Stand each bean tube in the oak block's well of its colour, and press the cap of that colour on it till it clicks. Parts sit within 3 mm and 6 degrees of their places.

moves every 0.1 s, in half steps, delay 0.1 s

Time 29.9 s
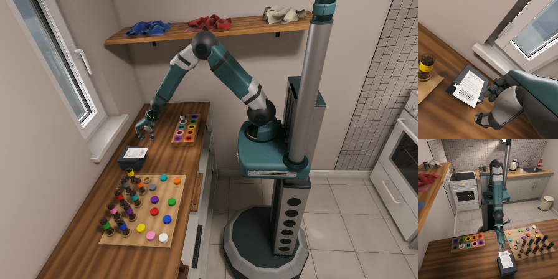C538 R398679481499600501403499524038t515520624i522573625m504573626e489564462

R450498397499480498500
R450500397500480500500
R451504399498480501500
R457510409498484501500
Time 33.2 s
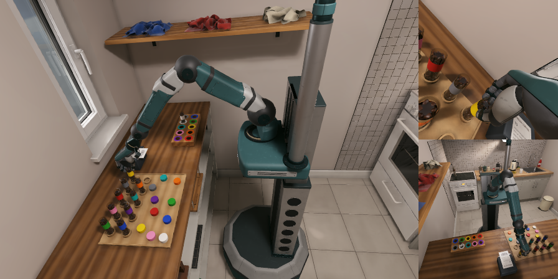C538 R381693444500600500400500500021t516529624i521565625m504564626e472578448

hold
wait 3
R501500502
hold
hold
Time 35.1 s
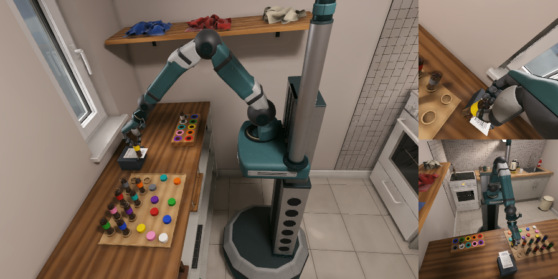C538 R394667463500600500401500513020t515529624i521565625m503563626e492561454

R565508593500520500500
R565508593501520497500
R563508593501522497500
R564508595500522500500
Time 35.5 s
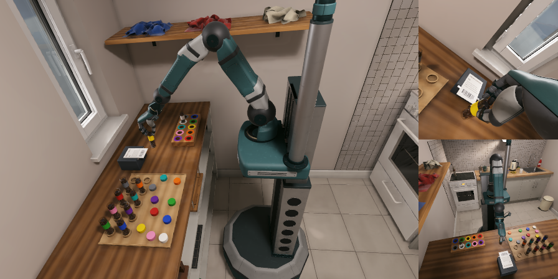C538 R408668482500600500404500528020t515529624i522565625m504564626e499557459

R566508594500522500500
R566508594500524500500
R566508594500524500500
R566508594502524499500
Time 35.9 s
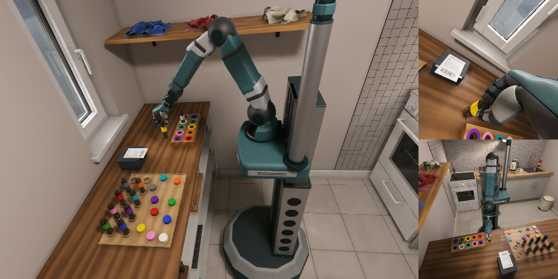C538 R424670504500600499412500547020t515529624i522565625m504564626e506555466

R566508594502524499500
R566508594501524497500
R566510594499524498500
R565514593500524500500
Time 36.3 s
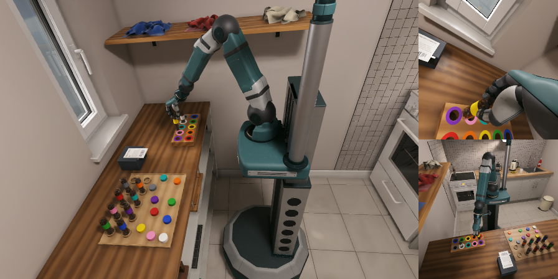C538 R437672524500600499422500563020t515529624i522565625m504564626e509555472

R566520590502524499500
R557528578502520499500
R544534562502516499500t502515496m500493497
R528536538
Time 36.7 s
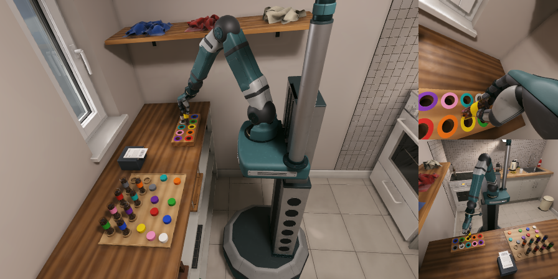C538 R448677539500600500432500573020t515529624i522565625m504564626e510557478

R514530520502504499500
R506518509t501513497i499493499m500494498
R503506503t500511497i499495498m500495498
hold
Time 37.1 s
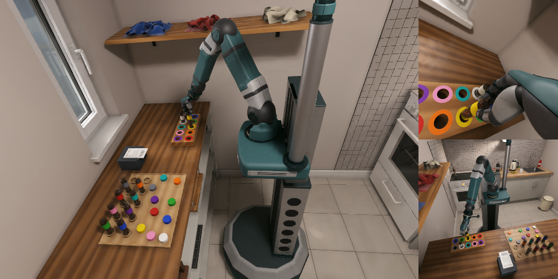C538 R451683543500600500434500575020t516529624i521565625m503563626e508560483

Ri500494498
hold
hold
R500504500501496497500
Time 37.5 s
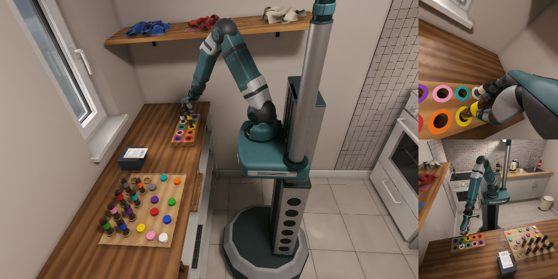C538 R451682543500600500434500575020t516529624i522565625m503563626e508560483

R500510500502492495500
R500512500503494497500
R502512499
R502516499
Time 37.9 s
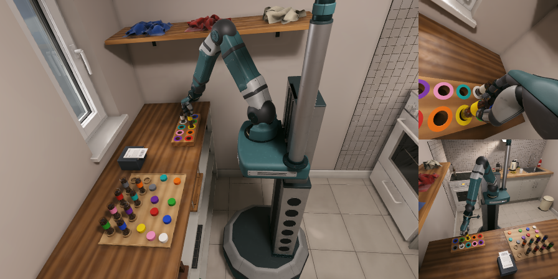C538 R451685543502600502431500572020t516529624i522565625m503563626e507561484

R500520500
R498526501
R500528500
R500522500
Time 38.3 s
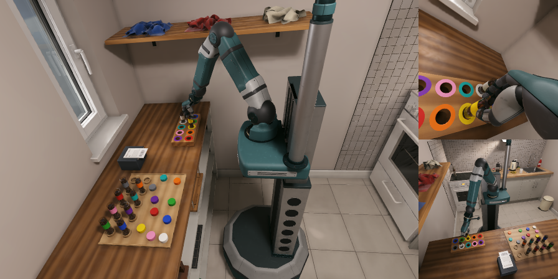C538 R451690543502600502431500572020t516529624i522565625m503563626e505563487

R500514500
R500506500
hold
hold
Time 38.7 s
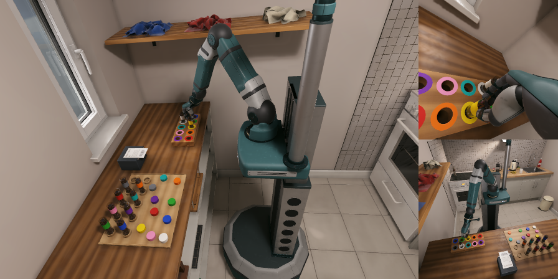C538 R451692543502600502431500572020t516529624i522565625m503563626e504565489

Rt499511497
hold
R502500499
hold
hold
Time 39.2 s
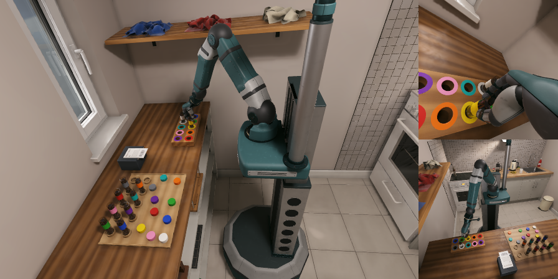C538 R451692543502600502431500572020t515529624i522565625m503563626e504565489

hold
Rt500505499i500497499m500497499
Rt501500500i500500501m500499500
Rt500498500i500502500m500502500
Rt500496500i500504500m500505500
Rt500495500i500507500m500509500
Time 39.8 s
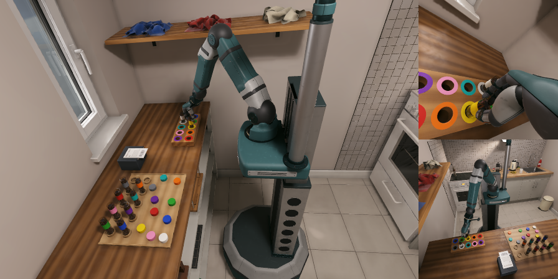C538 R451692543502600502431500572024t515526624i522566625m503565626e504565488

Rt500496500i500505500m501507500
Rt500498500i499501500m501503499
hold
R500490500t500498500i500501500m500501500
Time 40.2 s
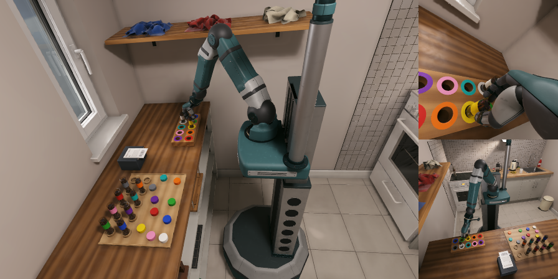C538 R451692543502600502431500572034t515522624i521571625m504572625e504565489

R500474500i500502500
R496460489500498500500
R486456471500494500500
R475460448500488500500
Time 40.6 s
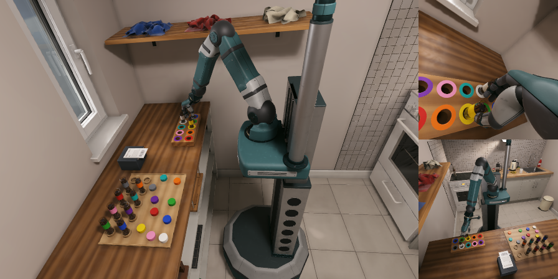C538 R451686541502600502430500571037t515521624i521573625m504573625e506562486

R464472426500482500500
R458482411500480500500
R455490404498478501500
R453494403498478501500
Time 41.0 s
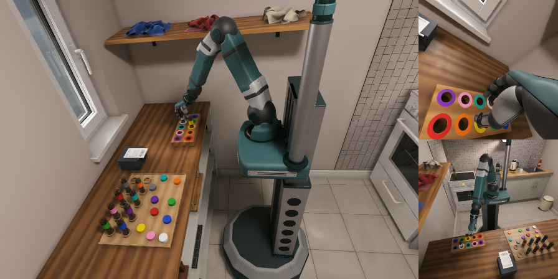C538 R443680525502600503421500561037t515521624i521573625m504573626e507557476

R452496401498476501500
R452498401498476501500
R452498401498476501500
R451498399498476501500
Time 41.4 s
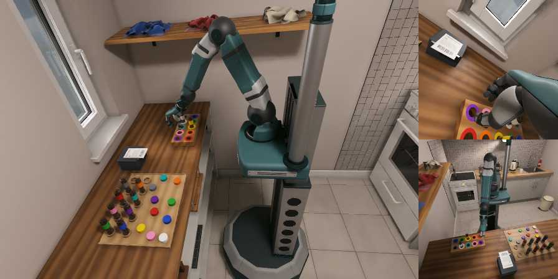C538 R432679501501600502410500544037t515521624i521573625m504573626e505555467

R451498399498476501500
R451498399498478501500
R453498398498478501500
R453498398498476501500
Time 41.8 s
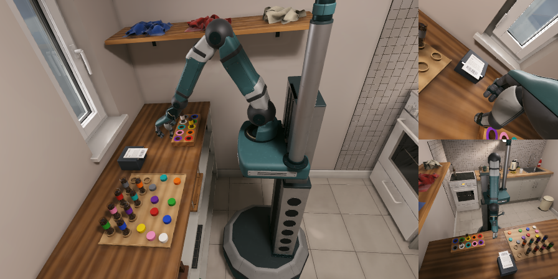C538 R424679483501600502404500530037t515521624i521573625m504573626e502555462

R453498398498478501500
R451498399498478501500
R454498400498478501500
R454498400498480501500
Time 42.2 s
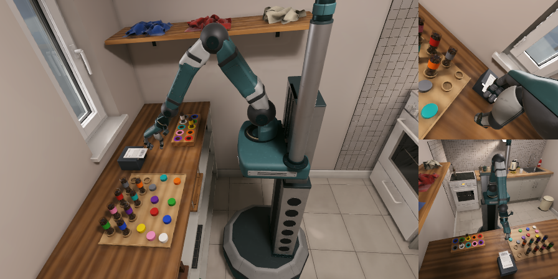C538 R414679462500600501401500512037t515521624i521573625m504573626e498557455

R454498400498480501500
R454500400498480501500
R456502401498480501500
R459506409498482501500
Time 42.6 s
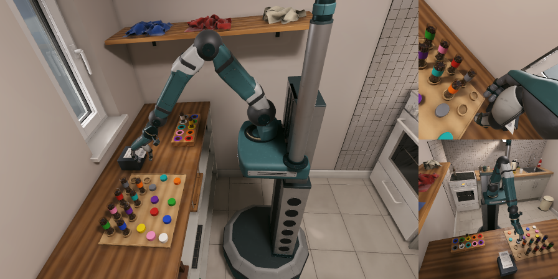C538 R404679441500600500400500497037t515521624i521573625m504573626e492560448

R466514421498486501500
R474522441498490501500
R486524465
R495518483501496502500
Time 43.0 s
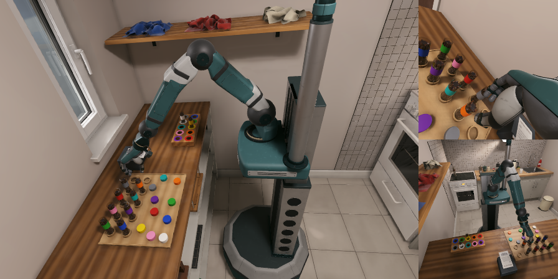C538 R397682426501600500401501488037t515521624i521573625m504573626e486565442

R498508494501498502500
R499502498
hold
hold
R502512499
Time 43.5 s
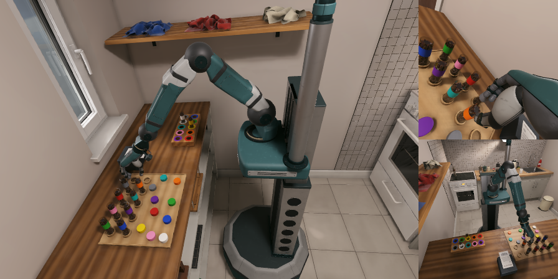C538 R396684425500600500401500486037t515521624i521573625m504573626e484567441

R502526499
R499534498
R499534498
R502528499
